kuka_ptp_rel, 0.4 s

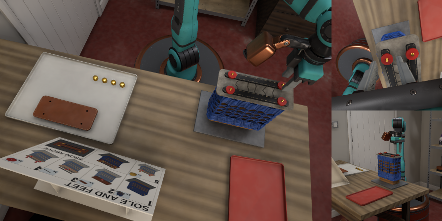R joints -34 -11 100 0 91 134, 455 269 281, 0 0 -100, 99 -17 0, 39. Base. Camera 823 -96 826, -41 2 -91, -6 100 5

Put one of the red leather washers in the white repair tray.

PTP_REL {A1 -0.01, A2 -0.07, A3 1.37, A4 0.00, A5 -1.30, A6 0.01}
